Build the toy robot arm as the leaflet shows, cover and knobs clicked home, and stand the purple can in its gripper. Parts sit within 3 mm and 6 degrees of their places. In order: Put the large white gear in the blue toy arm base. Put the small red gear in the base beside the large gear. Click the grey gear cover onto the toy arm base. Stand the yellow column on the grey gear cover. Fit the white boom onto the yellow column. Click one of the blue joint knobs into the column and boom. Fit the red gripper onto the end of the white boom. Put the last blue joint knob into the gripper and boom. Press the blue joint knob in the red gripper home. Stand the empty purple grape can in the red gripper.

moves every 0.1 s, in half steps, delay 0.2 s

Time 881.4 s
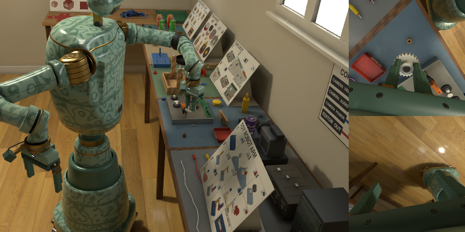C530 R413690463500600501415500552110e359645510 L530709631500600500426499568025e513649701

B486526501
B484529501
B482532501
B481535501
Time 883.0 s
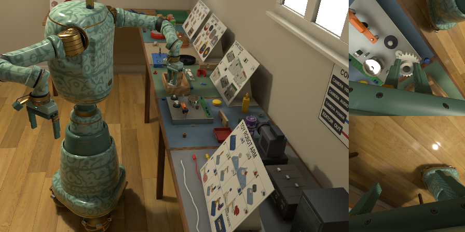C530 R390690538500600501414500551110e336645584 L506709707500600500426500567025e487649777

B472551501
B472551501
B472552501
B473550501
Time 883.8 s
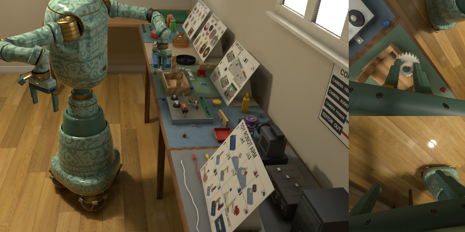C530 R376690585500600501414500551110e320645630 L490710754499600500425499566025e471649824

B477542501
L500500500 B479540501
B481536501
B482533501
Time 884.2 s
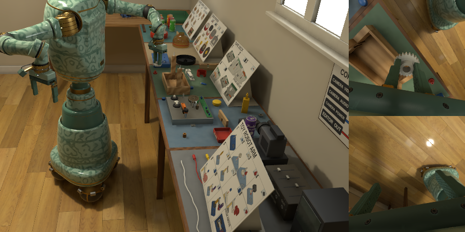C530 R369689604500600501414500550110e314645649 L483709774500600500425500566025e465649844

B483530501
B485527500
B487525500
B489521501
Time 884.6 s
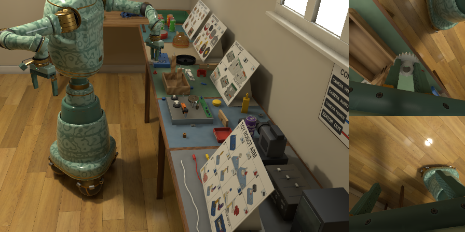C530 R365690618500600501413500550110e310645664 L478709788500600500425500566025e459649858

B490517501
B492514500
B495510500
B497507500
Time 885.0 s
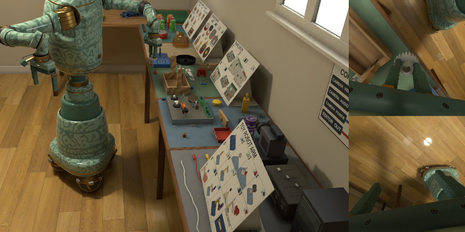C530 R362690627500600501413500550110e307645672 L475709797500600500425500566025e456649867

hold
hold
hold
hold
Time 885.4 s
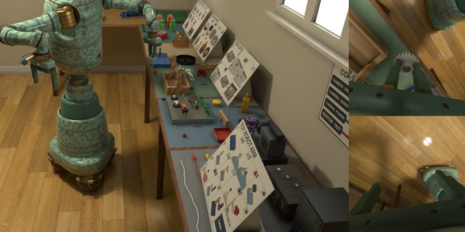C530 R362690628500600501413500550110e306645674 L475710799500600500425500566025e456649869

hold
L501500525500494500500
L503500553500486500500
L506502583500476500500
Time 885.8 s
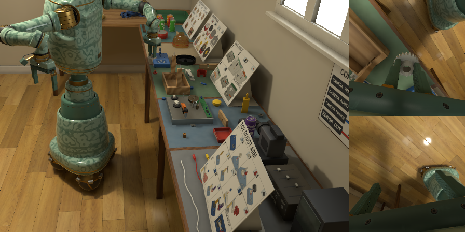C530 R362690628500600501413500550110e306645674 L475710800500600500424499565025e455649870

L508502606500470500500
L510504622500466500500
L511504628502466501500
L510502627502466501500
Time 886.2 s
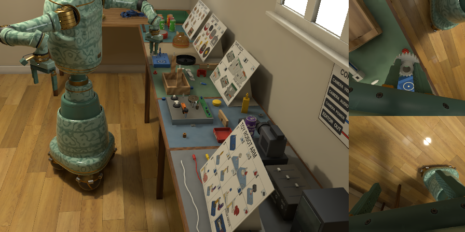C530 R362690628500600501413500550110e306645674 L477710822500600500412500547025e448648888

L511502628502464501500
L510504627502464501500
L510504627500464500500
L511504630501462498500
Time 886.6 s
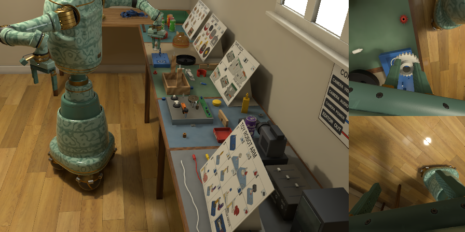C530 R362690628500600501413500550110e306645674 L480711849499600500403499523025e435646904

L510508627503460499500
L510514621502460501500
L508518606500468500500
L506524579501482498500
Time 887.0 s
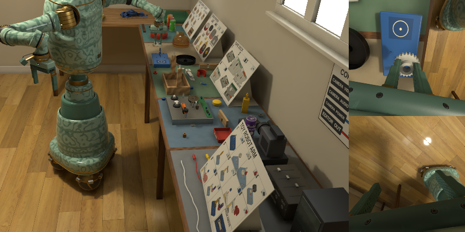C530 R361690628500600501413500550110e306645674 L483713875499600500400499494025e423644914

L503526548
L501516521
L501504507
hold
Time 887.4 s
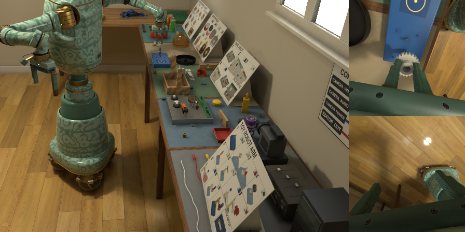C530 R362690628500600501413500550110e306645674 L484718887500600500401500486025e419645916

hold
L506508496501500503500
L512518493
L512522494
L505520498501498498500
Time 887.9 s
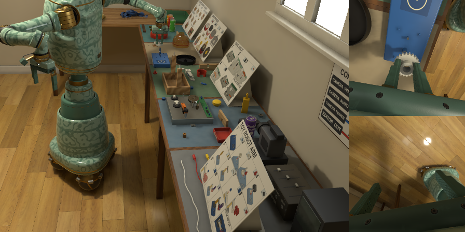C530 R361690628500600501413500550110e306645674 L485719887499600500401499486025e421646915

L500514500501492498500
L500510500500484500500
L500506500500474500500
L500506500500466500500
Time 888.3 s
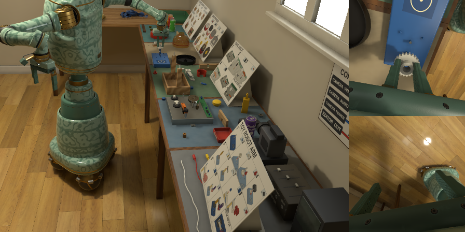C530 R362690628500600501413500550110e306645674 L486723887499600501402499482025e422647914

L499508497498464499500
L501506498498462499500
L501506498500464500500
L501510498500468500500
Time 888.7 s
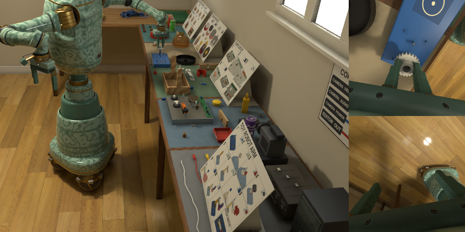C530 R362690628500600501413500550110e306645674 L486724887499600500409499459025e423647914

L499516497500476500500e506498496
L499520497500484500500
L499518497
L499518497498504499500
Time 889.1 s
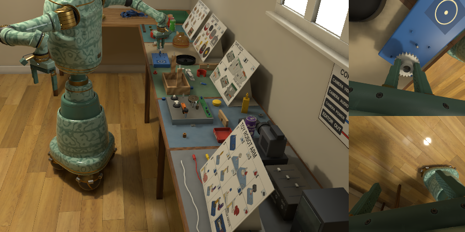C530 R362690628500600501413500550110e306645674 L486727887499600501420500440025e424648913

L499514497498518499500
L499510497500530500500
L499506497500536500500
L499504497499538502500
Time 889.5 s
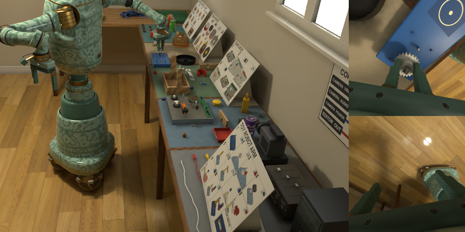C530 R362690628500600501413500550110e306645674 L486730887499600500416500445025e424649912

L499502497499538502500
L499502497499538502500
L499500497498538499500
L499500497498538499500
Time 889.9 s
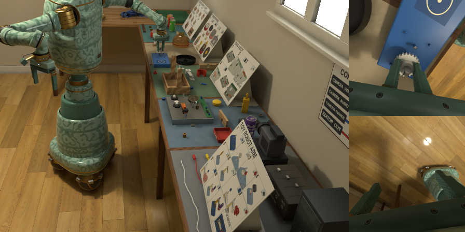C530 R362690628500600501413500550110e306645674 L486731887499600501405499470025e424650912

L499502497498538499500
L501502498499536502500
L501500498499522502500
L501498498500508500500
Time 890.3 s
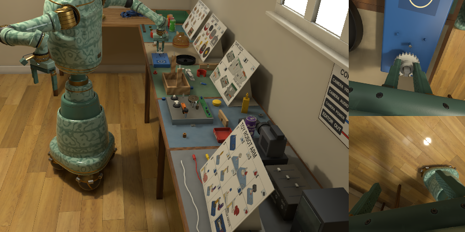C530 R362690628500600501413500550110e306645674 L486732887499600501400500497025e424650912

hold
hold
L501508498
L499520497
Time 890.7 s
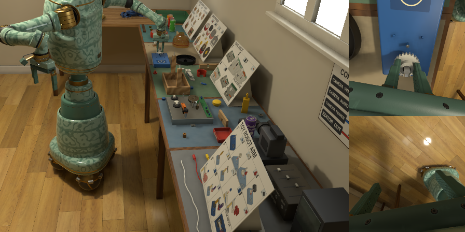C530 R362690628500600501413500550110e306645674 L486732887499600501400499503025e424650912

L499524497
L501522498
L501516498
L499512497
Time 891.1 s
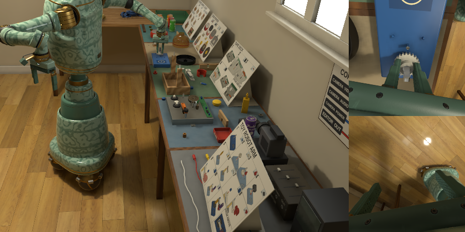C530 R362690628500600501413500550110e306645674 L486736887499600501400499503025e425652911

hold
hold
hold
L499504497499502502513
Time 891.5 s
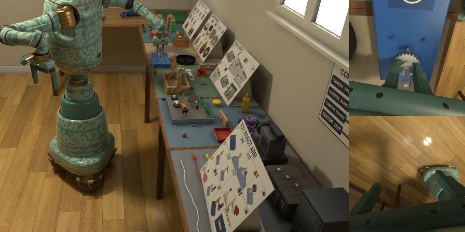C530 R361690628500600501413500550110e306645674 L486737887500600501400500503025e425652911

hold
L500504500500500500500
hold
L500490500
L501466498
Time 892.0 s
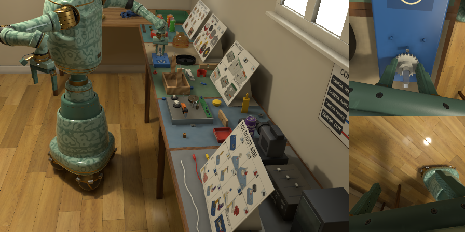C530 R361690628500600501413500550110e306645674 L486737887500600501400500503037e424652911

L503436486
L499414462
L496414431500498500508
L495432400500496500500e530478484
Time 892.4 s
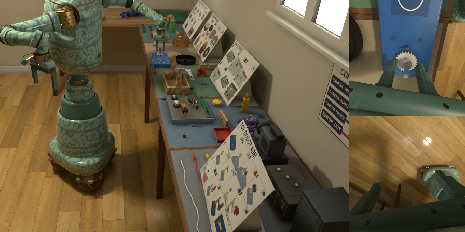C530 R362690628500600501413500550110e306645674 L486726883500600501400500503038e424649913

L496460380500494500506
L494478370500492500500
L491492367499492502507
L493504368499494502500
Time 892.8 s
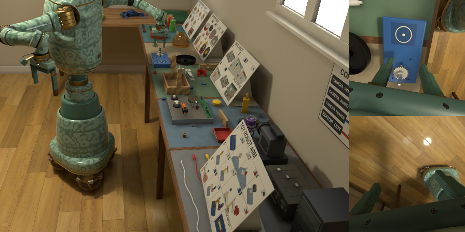C530 R362690628500600501413500550110e306645674 L484716859500600501400500499052e432646907

L493520372498494499507
L493538377498492499500
L492560396
L494582421
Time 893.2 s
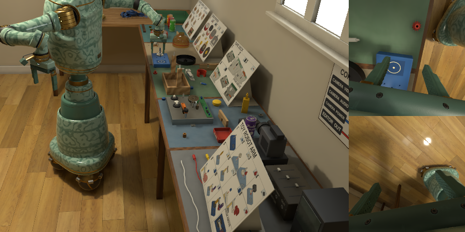C530 R362690628500600501413500550110e306645674 L483720832499600501400499493066e445650892

L495584451
L497570479
L498544495
L499520502
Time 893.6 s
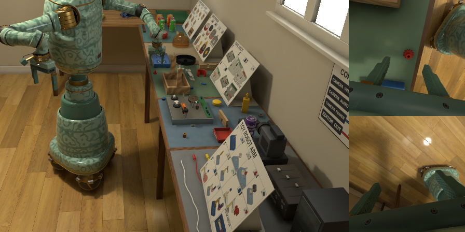C530 R362690628500600501413500550110e306645674 L481736819499600501400499493066e449660881

hold
hold
hold
hold
hold
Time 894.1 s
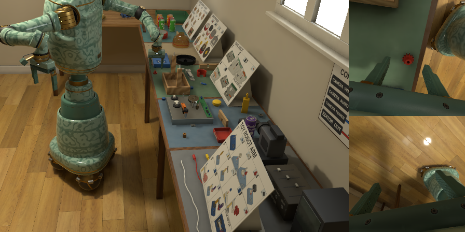C530 R362690628500600501413500550110e306645674 L481738820499600500400499493066e448661880

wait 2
L496514503500498500472
L494530504
L495532502
L498524499
L498518499
